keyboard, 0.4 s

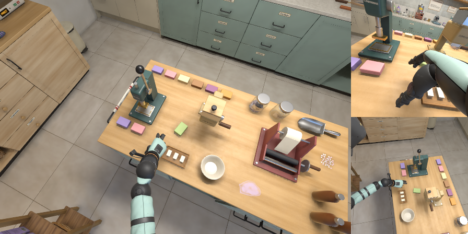R -119 841 222, -29 92 26, 59 -4 80, 96, tips 15 -11 123, 26 104 125, 5 104 125, -11 40 66, -27 38 59. Base. Camera 1802, 0 91 41, 100 0 0

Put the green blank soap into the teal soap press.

> d88 f10 w27 i6 e5 j9
